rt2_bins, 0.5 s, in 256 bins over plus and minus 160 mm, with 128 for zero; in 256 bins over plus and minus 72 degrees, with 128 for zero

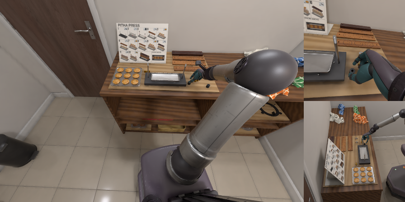R 567 -246 58, 24 39 -89, 84 -54 0, 17, tips 15 25 124, 16 69 126, 6 44 74, -10 40 67, -21 39 60. Base. Camera 15 139 600, 60 -10 -80, -17 -98 0

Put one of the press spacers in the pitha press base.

0 127 128 110 128 128 128 211 128 128 128 128 128 128 128 128 128 128 128 128 128 128 128 128 128 128
